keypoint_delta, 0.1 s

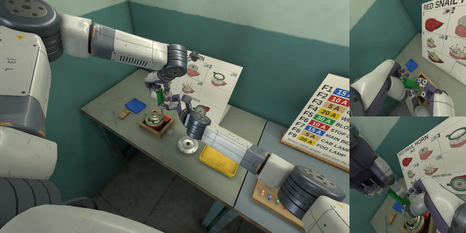R -50 481 520, -87 31 39, 41 0 91, 13, tips 15 24 124, 15 60 126, 6 44 64, -10 42 57, -21 40 52. L -56 439 522, -1 100 0, 66 0 -76, 24, tips 16 -20 125, 15 -74 126, 7 -44 74, -10 -40 66, -21 -39 59. Base. Head 24 48. Camera 646, 0 74 67, 100 0 0

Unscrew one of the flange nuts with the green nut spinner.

R500500500506500512495500488t501514497i502487496m500500500r500500500l500500500 L501500500482500490519500509t500500500i500499500m500500499r500500500l500500500 B500500500 E499500
